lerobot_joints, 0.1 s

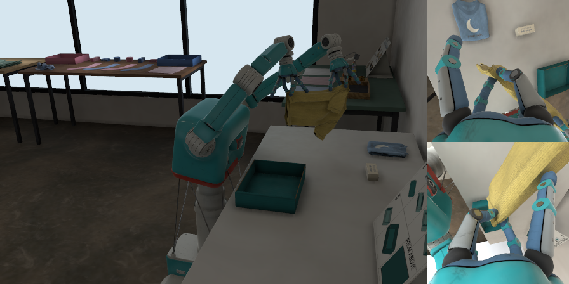R joints 152 25 -84 61 -54 115 -60, 385 9 306, 17 -21 -96, 61 -74 28, 2, tips 0 -8 122, 84 0 118, 0 7 122, -85 0 117. L joints 125 54 -67 56 -74 97 -13, 600 198 306, 36 -30 -88, 54 -70 46, 0, tips 0 5 123, 75 0 122, 0 -9 123, -75 0 122. Torso joints 221. Base. Camera 699 -1791 781, -33 88 -35, 94 34 -4
{"right_j1.pos": 152.1, "right_j2.pos": 24.8, "right_j3.pos": -83.8, "right_j4.pos": 60.6, "right_j5.pos": -53.6, "right_j6.pos": 114.9, "right_j7.pos": -59.7, "right_grip.pos": 2, "right_thumb_x.pos": 0.0, "right_thumb_y.pos": -8.4, "right_thumb_z.pos": 122.2, "right_index_x.pos": 84.5, "right_index_y.pos": 0.0, "right_index_z.pos": 117.9, "right_middle_x.pos": 0.0, "right_middle_y.pos": 6.9, "right_middle_z.pos": 122.4, "right_ring_x.pos": -85.1, "right_ring_y.pos": 0.0, "right_ring_z.pos": 117.5, "left_j1.pos": 124.9, "left_j2.pos": 53.7, "left_j3.pos": -66.5, "left_j4.pos": 56.3, "left_j5.pos": -73.8, "left_j6.pos": 96.6, "left_j7.pos": -13.0, "left_grip.pos": 0, "left_thumb_x.pos": 0.0, "left_thumb_y.pos": 5.1, "left_thumb_z.pos": 123.3, "left_index_x.pos": 75.4, "left_index_y.pos": 0.0, "left_index_z.pos": 121.7, "left_middle_x.pos": 0.0, "left_middle_y.pos": -8.5, "left_middle_z.pos": 122.6, "left_ring_x.pos": -75.5, "left_ring_y.pos": 0.0, "left_ring_z.pos": 121.9, "t1.pos": 220.8, "forward.pos": 0.0, "left.pos": 0.0, "turn_left.pos": 0.0}

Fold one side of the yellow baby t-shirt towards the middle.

{"right_j1.pos": 151.3, "right_j2.pos": 25.4, "right_j3.pos": -83.8, "right_j4.pos": 60.1, "right_j5.pos": -57.1, "right_j6.pos": 114.8, "right_j7.pos": -66.4, "right_grip.pos": 0, "right_thumb_x.pos": 0.0, "right_thumb_y.pos": 12.1, "right_thumb_z.pos": 107.6, "right_index_x.pos": 85.0, "right_index_y.pos": 0.0, "right_index_z.pos": 117.4, "right_middle_x.pos": 0.0, "right_middle_y.pos": -22.3, "right_middle_z.pos": 98.0, "right_ring_x.pos": -85.1, "right_ring_y.pos": 0.0, "right_ring_z.pos": 117.6, "left_j1.pos": 125.1, "left_j2.pos": 54.6, "left_j3.pos": -66.9, "left_j4.pos": 56.6, "left_j5.pos": -74.1, "left_j6.pos": 96.4, "left_j7.pos": -8.9, "left_grip.pos": 0, "left_thumb_x.pos": 0.0, "left_thumb_y.pos": -17.8, "left_thumb_z.pos": 106.5, "left_index_x.pos": 76.1, "left_index_y.pos": 0.0, "left_index_z.pos": 121.6, "left_middle_x.pos": 0.0, "left_middle_y.pos": 21.8, "left_middle_z.pos": 98.7, "left_ring_x.pos": -75.4, "left_ring_y.pos": 0.0, "left_ring_z.pos": 122.0, "t1.pos": 220.9, "forward.pos": 0.0, "left.pos": 0.0, "turn_left.pos": 0.0}
